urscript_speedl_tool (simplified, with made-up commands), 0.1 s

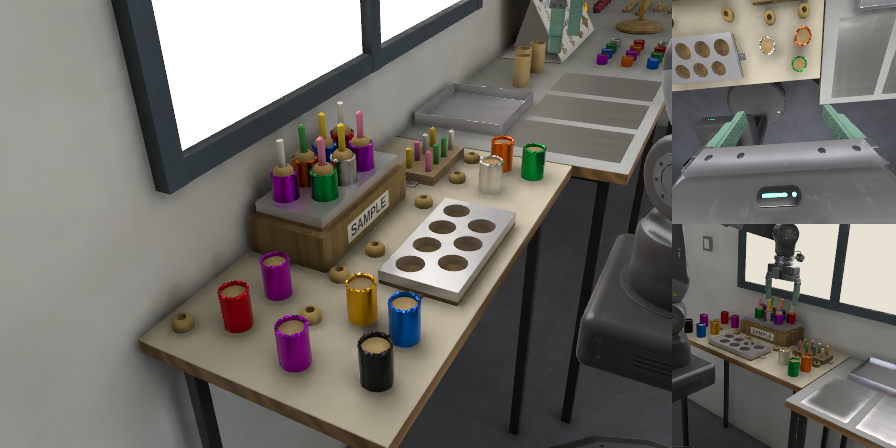R 378 304 1123, 0 100 0, 53 0 85, 110. Base. Camera 607, -3 50 86, 100 7 0

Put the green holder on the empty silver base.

speedl(in_tool([0.023, 0.023, 0.103, 0.00, 0.00, 0.00]), a=5)
rq_move(0)
set_base([0.000, 0.000, 0.00])
